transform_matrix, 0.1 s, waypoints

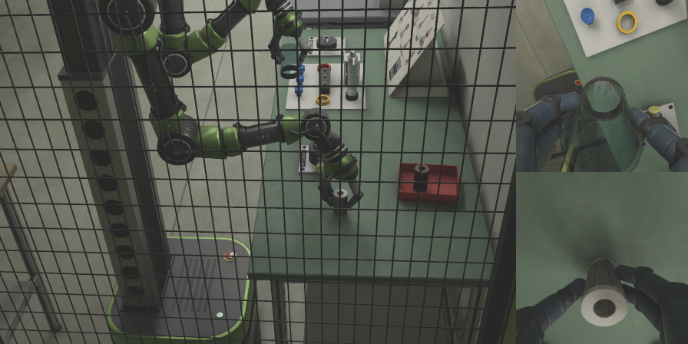R 541 -208 44, 0 0 -100, -88 47 0, 29, tips 0 -24 145, 12 22 146, -12 23 147. L 386 238 217, 0 0 -100, 90 -44 0, 47, tips 0 34 144, 12 -31 146, -12 -30 146. Base. Camera 528 -1562 1222, -11 78 -62, 99 9 -6
right matrix: -0.472 -0.882 0.004 0.541 -0.882 0.472 0.003 -0.208 -0.005 -0.002 -1.000 0.044; gripper: 0.029; thumb: 0.000 -0.024 0.145; index: 0.012 0.022 0.146; middle: -0.012 0.023 0.147
left matrix: 0.439 0.898 -0.003 0.386 0.898 -0.439 -0.004 0.238 -0.005 -0.001 -1.000 0.217; gripper: 0.047; thumb: 0.000 0.034 0.144; index: 0.012 -0.031 0.146; middle: -0.012 -0.030 0.146
base: 0.000 0.000 0.000

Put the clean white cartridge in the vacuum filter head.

right matrix: -0.462 -0.887 0.001 0.541 -0.887 0.462 0.004 -0.208 -0.004 0.001 -1.000 0.084; gripper: 0.014; thumb: 0.000 -0.009 0.140; index: 0.012 0.010 0.143; middle: -0.012 0.010 0.143
left matrix: 0.453 0.892 -0.008 0.386 0.892 -0.453 -0.003 0.239 -0.006 -0.006 -1.000 0.217; gripper: 0.033; thumb: 0.000 0.000 0.133; index: 0.012 -0.002 0.136; middle: -0.012 -0.003 0.137
base: 0.000 0.001 0.001
